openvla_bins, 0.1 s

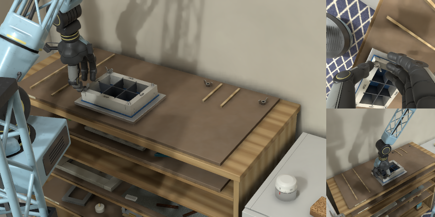R -279 -97 1860, 10 74 67, 17 -68 72, 32, tips 0 -30 176, 30 25 178, 0 25 178, -30 25 178. Camera 1010, -6 -84 -54

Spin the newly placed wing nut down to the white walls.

129 127 127 128 128 128 51 128 128 128 128 128 128 128 128 128 128 127 128
